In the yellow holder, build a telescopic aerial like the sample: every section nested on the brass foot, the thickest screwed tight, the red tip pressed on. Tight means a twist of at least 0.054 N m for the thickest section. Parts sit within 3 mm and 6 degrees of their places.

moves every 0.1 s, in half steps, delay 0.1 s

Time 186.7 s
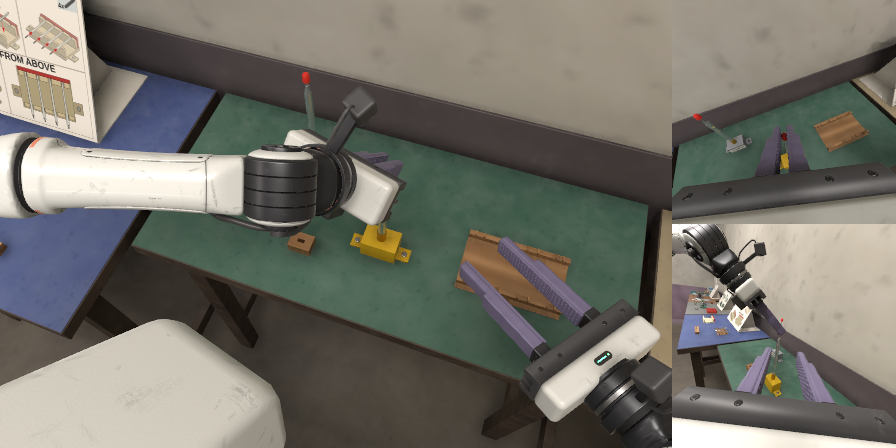C561 R536636314448518583585499553046e592638187 L511640350541571558581500442011e409587307

L500506498
hold
L500504500
hold
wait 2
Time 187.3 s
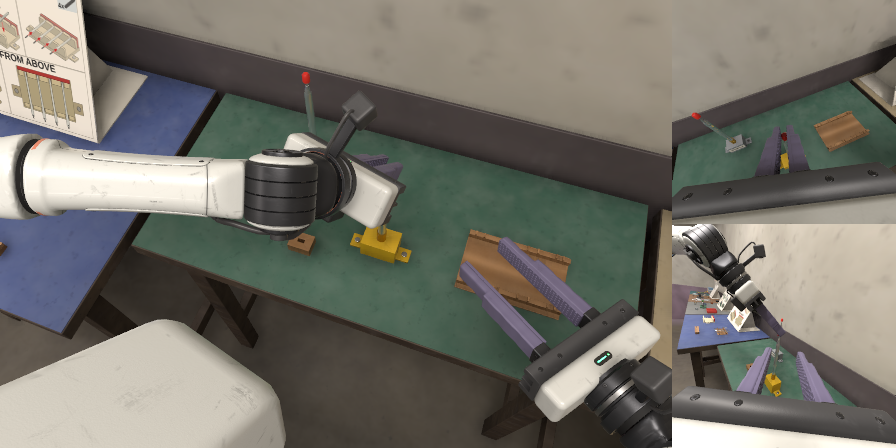C561 R536636314448518583585499553046e592638187 L511641349541570558581500442011e409587307

hold
L500506500
L500508500
L500508502
L500508502
hold
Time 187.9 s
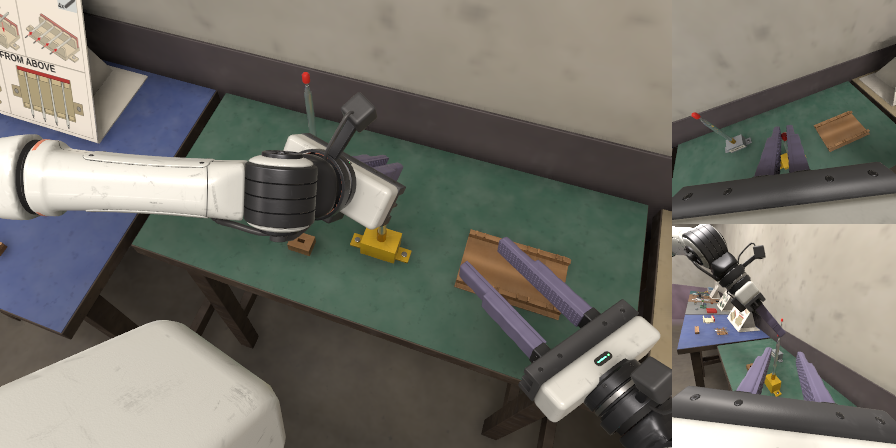C561 R536636314448518583585499553046e592638187 L511641349541570558581500442011e409587307

L500508500
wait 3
L500508502
L500510502
L498512502
L498514500
L498514500e502496498
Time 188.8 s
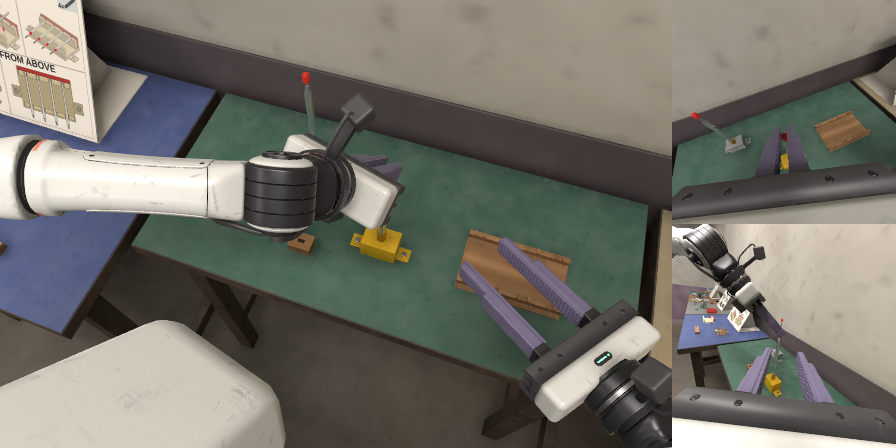C561 R536635314448518583585499553046e592638187 L511642350541570558581500442011e409587308

L500514500
hold
hold
hold
